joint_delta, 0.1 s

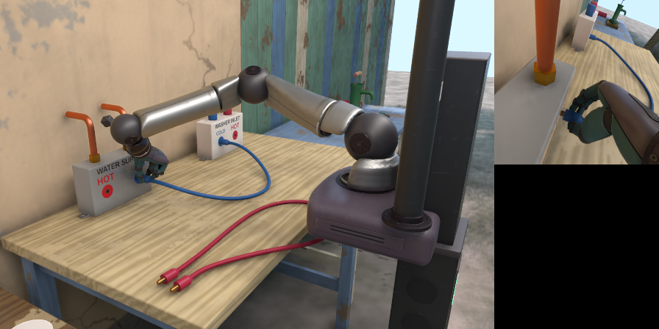R joints 10 76 69 69 -105 101 155, 675 92 67, 34 -6 -94, -6 -100 4, 15, tips 14 33 124, 23 62 125, 6 63 125, -10 43 56, -22 42 51. Torso joints 680. Base. Camera -169 921 521, 49 -81 -34, -86 -52 0

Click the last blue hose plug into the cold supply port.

R493502497481499496489485t507534484i498482493m499481491r500500500l501499501 B500500500
